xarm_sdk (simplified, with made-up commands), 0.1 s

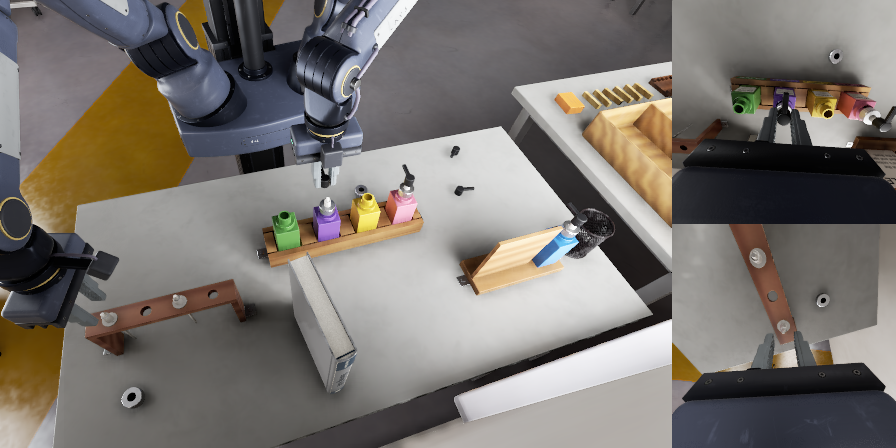R 506 -429 167, 0 0 -100, 92 -39 0, 28. L 428 -15 184, -1 0 -100, 17 98 0, 18. Base. Camera 826 -215 693, -48 28 -83, 44 90 5
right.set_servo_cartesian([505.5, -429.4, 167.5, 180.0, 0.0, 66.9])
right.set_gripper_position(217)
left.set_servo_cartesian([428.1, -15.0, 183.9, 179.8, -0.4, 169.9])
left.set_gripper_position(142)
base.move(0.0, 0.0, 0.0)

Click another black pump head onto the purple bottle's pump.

right.set_servo_cartesian([505.5, -427.4, 167.4, 179.9, 0.0, 66.9])
left.set_servo_cartesian([428.1, -12.9, 183.2, 179.8, -0.4, 169.9])
left.set_gripper_position(49)
base.move(0.0, 0.1, 0.0)
